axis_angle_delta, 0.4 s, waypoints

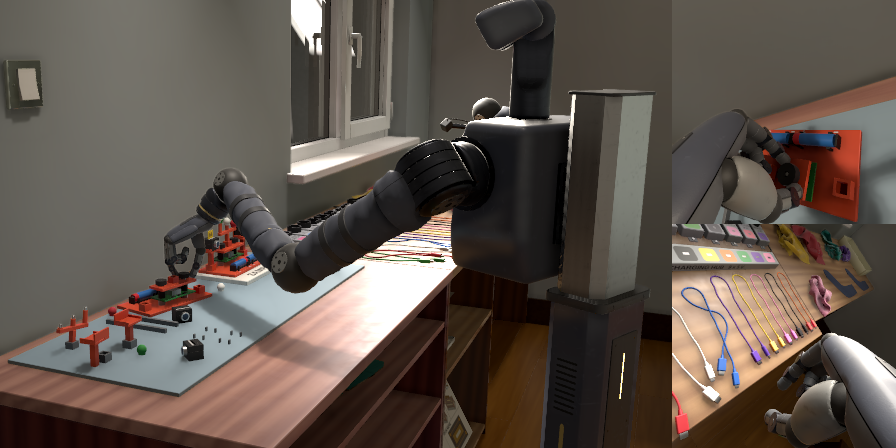R 572 -499 210, -4 -8 -100, 81 -59 1, 13, tips 15 27 124, 15 66 126, 7 44 74, -10 40 66, -22 39 60. L 686 334 73, -1 0 -100, -62 -78 0, 11, tips 15 -29 124, 15 -66 125, 6 -44 74, -10 -40 66, -22 -39 59. Base. Camera -815 1218 551, 73 -65 -21, -66 -75 2

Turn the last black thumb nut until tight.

right position: 0.0 0.1 0.1; rotation: -0.89 -0.46 0.02 0.1; gripper: 1.1; thumb: 0.0 0.0 0.0; index: 0.0 0.0 0.0; middle: 0.0 0.0 0.0; ring: 0.0 0.0 0.0; little: 0.0 0.0 0.0
left position: 0.0 0.3 -0.1; rotation: -0.01 0.00 -1.00 54.8; gripper: 0.0; thumb: 0.1 -0.8 -0.2; index: 0.2 1.0 -0.2; middle: 0.0 0.0 -0.1; ring: 0.0 0.0 -0.1; little: 0.0 0.0 0.0
base: 0.0 0.0 0.0
